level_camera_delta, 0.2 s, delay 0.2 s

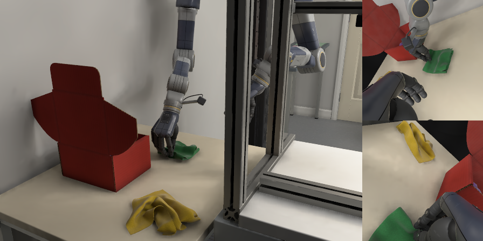R -52 526 1137, 3 100 5, -45 6 -89, 0, tips 15 36 126, 21 49 125, 4 50 126, -13 47 121, -28 49 109. L 187 418 1150, 0 100 0, 98 0 21, 40, tips 15 -19 124, 21 -74 125, 4 -74 126, -12 -75 122, -28 -76 109. Base. Camera 549, -1 34 94, 100 3 0

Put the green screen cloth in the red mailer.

R502483505497500502500t502516495i499495498m501496498r500500500l500501500 L500500500500500500499t500500500i500501500m500501500r500501500l500500500 B500500500
